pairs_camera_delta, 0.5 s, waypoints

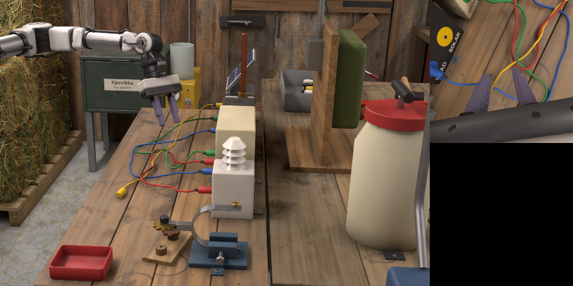R -127 -63 1628, 27 96 -8, -84 19 -52, 34. Camera 605, 1 -94 -35

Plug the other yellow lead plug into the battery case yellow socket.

position x=-57 y=+70 z=-176 rotation rx=-0.8 ry=+27.7 rz=+10.6
